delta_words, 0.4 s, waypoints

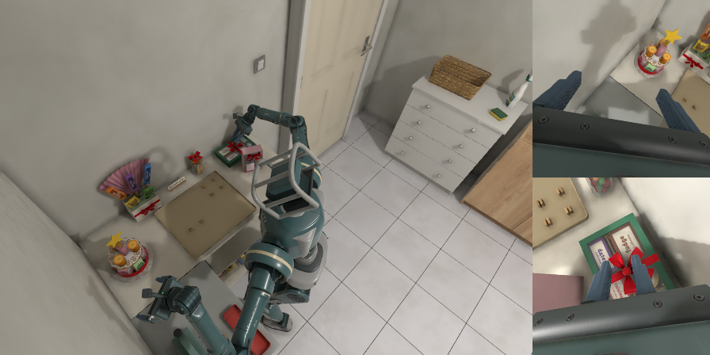R -153 1368 1312, -54 78 -30, -48 0 88, 29. L -345 1059 311, -71 67 22, 30 0 96, 110. Base. Camera 1494, 2 80 60, 100 -2 0

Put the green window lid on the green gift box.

R right 2 up 84 tipaway 1 tipright 2 open 30 L down 1 B500500500
